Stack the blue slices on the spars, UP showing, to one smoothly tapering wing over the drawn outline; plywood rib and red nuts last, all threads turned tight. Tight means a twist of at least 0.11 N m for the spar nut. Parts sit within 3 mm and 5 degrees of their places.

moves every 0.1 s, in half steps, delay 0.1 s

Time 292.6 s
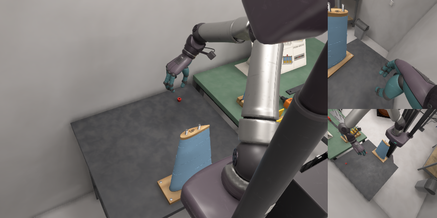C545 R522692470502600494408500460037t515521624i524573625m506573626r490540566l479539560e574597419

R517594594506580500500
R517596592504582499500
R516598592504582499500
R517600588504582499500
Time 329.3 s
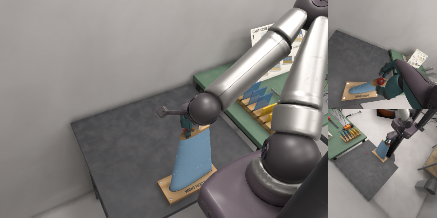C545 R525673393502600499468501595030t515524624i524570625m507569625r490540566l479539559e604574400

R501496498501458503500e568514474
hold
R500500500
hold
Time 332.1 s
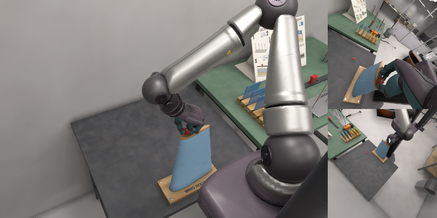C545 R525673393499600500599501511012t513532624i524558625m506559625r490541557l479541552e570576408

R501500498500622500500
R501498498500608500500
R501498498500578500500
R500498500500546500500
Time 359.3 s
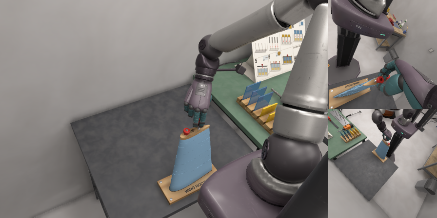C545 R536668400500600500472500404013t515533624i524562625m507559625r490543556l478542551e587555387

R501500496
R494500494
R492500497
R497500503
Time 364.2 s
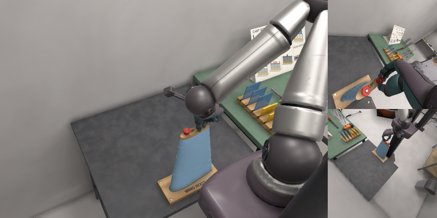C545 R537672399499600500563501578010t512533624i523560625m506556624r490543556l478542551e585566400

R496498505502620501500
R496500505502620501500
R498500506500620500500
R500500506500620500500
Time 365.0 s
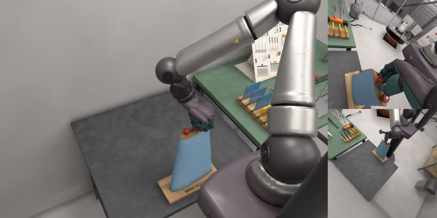C545 R536673398501600502588500452010t514533624i523561625m506555624r490543556l478542551e582570404

R503500503499620502500
R504502501499620502500
R504502501499620502500
R504500499500620500500
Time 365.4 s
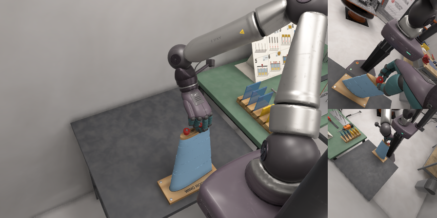C545 R535673399501600501537500407010t514533625i523561625m506555624r490543556l478542551e591569401

R504500499500622500500t510524491m500501501
R504502499500622500500
R504502499502620501500
R503502499502620501500
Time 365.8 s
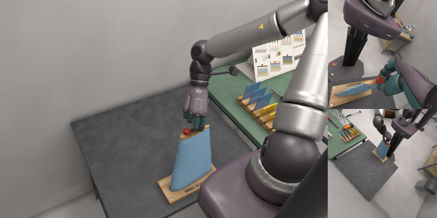C545 R535673399503600500461501408010t514533625i522561625m506555624r490543556l478542551e605568395

R501500498500620500500
R501500498499620502500
R499500497499620502500
R499500497501620503500
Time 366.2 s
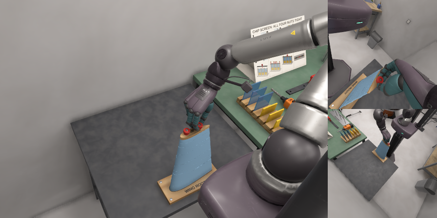C545 R536673400503600499415502447010t514533625i522561625m506555624r490543556l478542551e621568384

R497500497502620501500
R497500497502620501500
R495500496502620501500
R494502498502620501500
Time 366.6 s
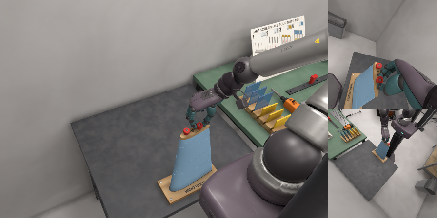C545 R536673400502600497403502522011t515532625i522561625m506555624r490543556l478542551e618558371

R494502498502612501500
R494498500503584503500
R493496502505554504500
hold
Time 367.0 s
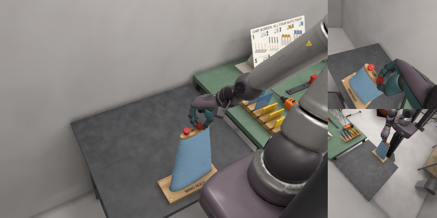C545 R537673400500600496426503567011t514532625i522560625m506556625r490543556l478542551e593543361

hold
R491498501502502501500
hold
hold
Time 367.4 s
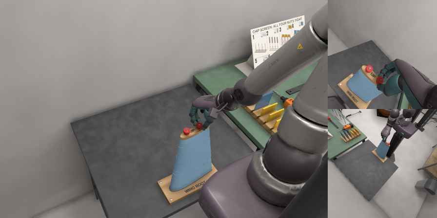C545 R537673400499600497431502573011t514532625i522561625m506556625r490543556l478542551e589542360

R498500499500500500500
hold
hold
hold
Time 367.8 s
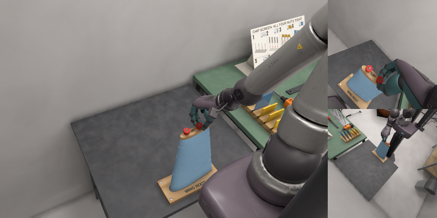C545 R537673400499600497432502573011t515533625i522562625m506556625r490543556l478542551e589542359

hold
R498500499500500500500
hold
R498500499t507523491
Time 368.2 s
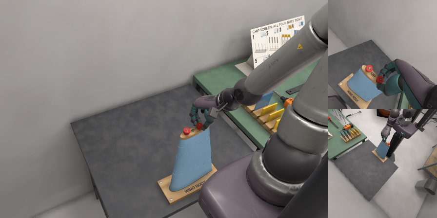C545 R537673400499600496432502573011t516533625i523562625m506556625r490543556l478542551e589542359

hold
R496500499502498501500t504515495i499491497
R491498501506494500500t501503499i500498499
R487496502511484499500t500498500i500501500m500502500
R487498500509462499500t501496500i500504500m500504500
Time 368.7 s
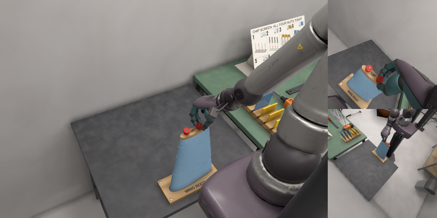C545 R537673400499600497431502573012t515532625i523563625m506556625r490543556l478542551e589542359

R490498499504440499500t501494499i500507500m500510500r500499501l500500501
R497498503502428501500t501493499i500507500m500513500r500498504l500499504
R502494507502422501500i501503500m500510500r500499503l501497504
R504494506504418501500t500497500m501504500r500498506l500499504
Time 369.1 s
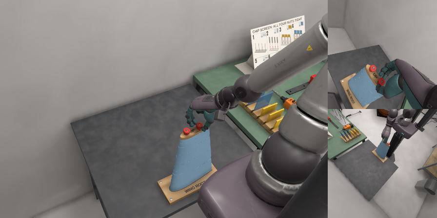C545 R536673400501600499412501547029t516524624i523569625m506568625r490542558l478541553e612553368

R503494505502414501500t500501500r500499504e669670563
R501496503502404501500r500500504l500500502
R499496502500388500500r500501503
R498498499500372500500r500500502l501500502
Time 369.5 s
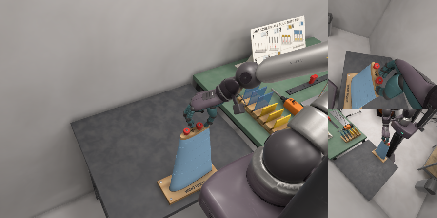C545 R536672401500600501401501488030t516524624i524569625m507569625r490541564l478540556e637582379

R496498499498364499500r500500502
R495500496499360497500r500499501l500500502
R495500496499358497500r500499501
R495500496499358497500
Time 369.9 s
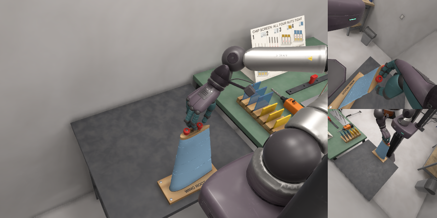C545 R536672401499600502439501421030t516524624i524569625m507569625r490540566l478540559e632602398

R495500496499358497500l501500501
R497500495499360496500
R499498496501360496500i500499500
R499498496501358496500e377478552
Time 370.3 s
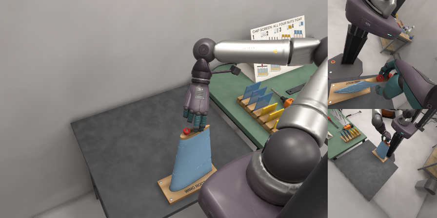C545 R535672401499600501506501400031t516524624i524570625m507569625r490540566l479540559e613605412

R499498497501358496500e374432529
R499498496501358496500i500498500e368382502
R501498496501360496500i500499500e377362478
R501498496501360496500m500499500e397378467
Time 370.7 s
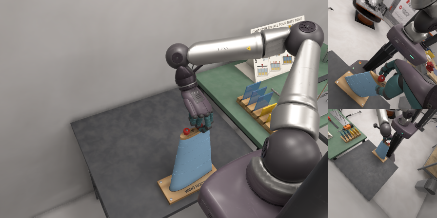C545 R535672401499600501578501437031t516524624i524569625m507570625r490540566l479540559e592591415

R503498499501360498500e421400459
R504496499501360498500e450422460
R505498497501360498500
R505498497501360498500
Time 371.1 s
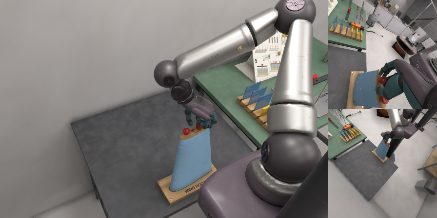C545 R535672401499600501599500513030t516524624i524569625m507569625r490540566l479540559e583576408

R505498497501360498500e539472473
R505498497501360498500
R505498497503360499500e598482461
R503498497502360501500
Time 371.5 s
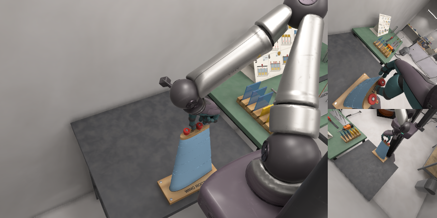C545 R536672401500600500558500581030t516524624i524569625m507569625r490540566l479540559e592571403

R503498497500360500500
R503498497500360500500e679512406
R503498497502362501500
R503498497501370503500t499501500e653518378
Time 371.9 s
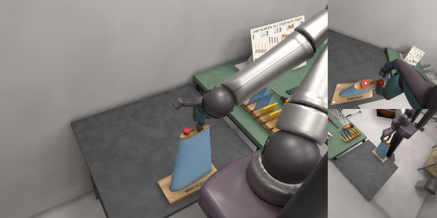C545 R536672401501600499481501598030t516524624i524569625m507569625r490540566l479540559e618572390

R503496499501388503500
R501496498501404503500e543470405
R500496500501418503500e489440425
R499498502499440504500e467438449
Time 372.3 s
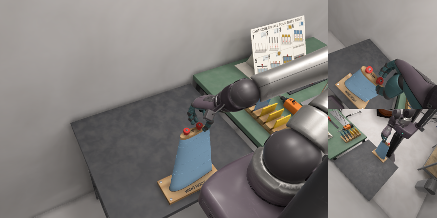C545 R537672400502600500425501566030t515525624i524569625m507569625r490540566l479540559e629568373

R498496506501462504500
R497496508501482504500
hold
R501498503499498502500
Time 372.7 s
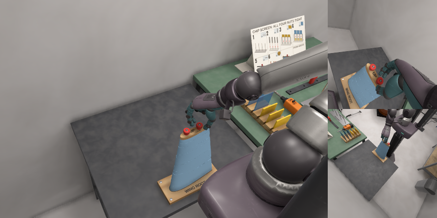C545 R536672400501600501412500547029t515525624i524569625m507569625r490540566l479540559e624562369

hold
hold
hold
Ri500499500m500499500
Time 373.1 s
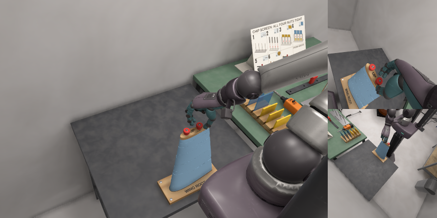C545 R536672400500600501411500546029t515525624i524569625m507569625r490540566l479540559e624561369

R501500496t500504500i500496500m500496500
R501502492m500496500
Ri500495500m500495500
Rt500503500i500495500m500495500
Rt500503500i500495500m500495500
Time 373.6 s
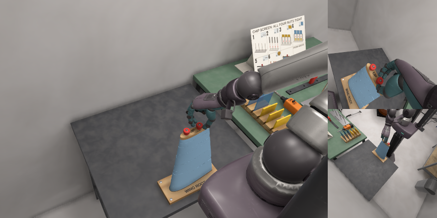C545 R536672400500600501411500546021t515528624i524564625m507564625r490540566l479540559e625562369

Rt500504500i500495500m500495500
Rt500498500i500495500m500495500
R501500498t500498500i499500500m500495500
R501500496498516499500t501506499i499497499m500498499
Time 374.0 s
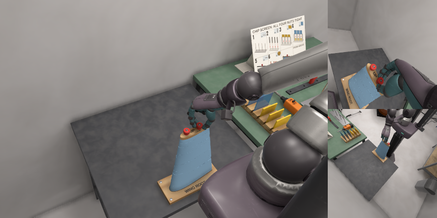C545 R536672400500600501411500546017t515527624i524560626m507559626r490540566l479540559e625562369

R503502497498540499500t501515496i499494497m499495497r500500498l500500498
R501500496498572499500t502522493i498489496m499492495r500500497
R501498498500598500500t503521493l500500497
R500498500502616501500m500490496r500500497
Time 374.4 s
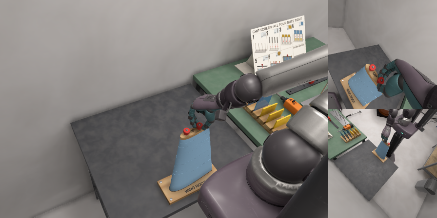C545 R537673399501600498431502573012t514532623i524560625m506559625r490540563l479540557e629570376

R497498501504622501500r500500497l501501498
R497498501504624499500r500500497l501501498
R497498501503624499500r500500497l500501498
R498498499503624499500
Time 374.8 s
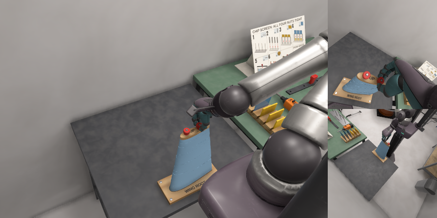C545 R537673399499600499486501599012t514532624i524559625m506558625r490540561l479541555e609569394

R500498500503626499500t503520493r500501497l500500498
R500498500503624499500
R500498500501624498500l500501498
R500498500500624500500
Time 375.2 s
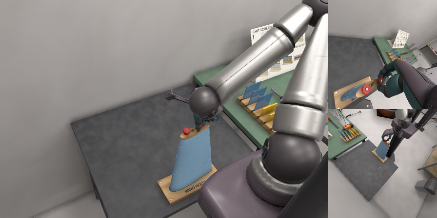C545 R537673399499600500562500579012t513531624i523559625m506559625r490541557l479541552e588569402

R500498500500626500500r499501499l500501498
R500498500500626500500
R498498499500624500500
R498498499500624500500r500502499
